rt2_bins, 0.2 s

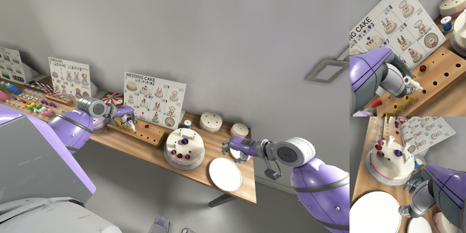R 385 -131 138, 0 0 -100, 50 86 0, 38, tips 15 21 124, 24 73 125, 6 73 125, -10 40 66. L 389 385 145, 1 1 -100, -98 20 0, 14, tips 15 -31 124, 24 -59 125, 7 -60 125, -10 -41 59. Base. Head 20 48. Camera 99 27 636, 63 23 -74, 34 -94 0

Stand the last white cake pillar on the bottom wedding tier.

0 128 128 128 128 128 128 154 128 128 128 128 128 128 128 128 128 128 128 128 128 117 160 128 128 128 255 128 127 128 128 129 128 128 129 128 128 127 127 128 128 128 128 128
